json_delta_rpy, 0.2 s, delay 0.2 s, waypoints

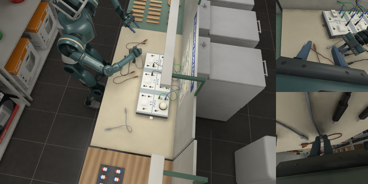R 453 126 27, -17 68 -72, -97 -26 -1, 11. L 445 246 172, 75 -30 -59, -37 -93 0, 60. Base. Camera 642 -1106 1572, -5 47 -88, 99 16 3

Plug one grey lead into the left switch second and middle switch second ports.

{"right": {"position": {"x": 9.8, "y": 2.2, "z": 69.9}, "rotation": {"roll": -13.1, "pitch": -3.6, "yaw": 14.6}, "grip": 0.00}, "left": {"position": {"x": -0.3, "y": -0.2, "z": 0.5}}, "base": {"forward": -0.5, "left": -0.9, "turn_left": 0.0}}
